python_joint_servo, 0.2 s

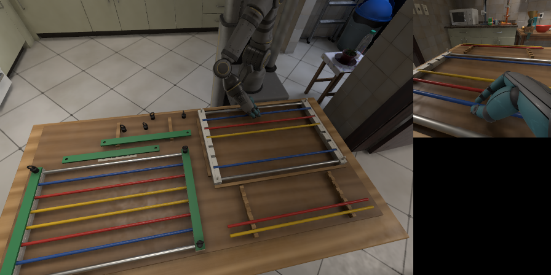R joints 46 -2 -4 134 62 66 -64, 355 -81 34, 5 71 -70, 99 -10 -4, 0, tips 13 30 104, 13 47 106, 6 34 60. Torso joints 357. Base. Camera 829 -414 612, -55 16 -82, 19 98 6
arm.servo_j([0.796, -0.036, -0.074, 2.333, 1.091, 1.159, -1.117])
arm.gripper.move(0.000)
arm.move_thumb(0.013, 0.030, 0.104)
arm.move_index(0.013, 0.047, 0.106)
arm.move_middle(0.006, 0.034, 0.060)
torso.move(0.357)
base.move(0.000, 0.000, 0.000)

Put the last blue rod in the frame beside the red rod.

arm.servo_j([0.796, -0.031, -0.076, 2.347, 1.105, 1.142, -1.141])
arm.move_thumb(0.013, 0.031, 0.104)
arm.move_index(0.014, 0.044, 0.105)
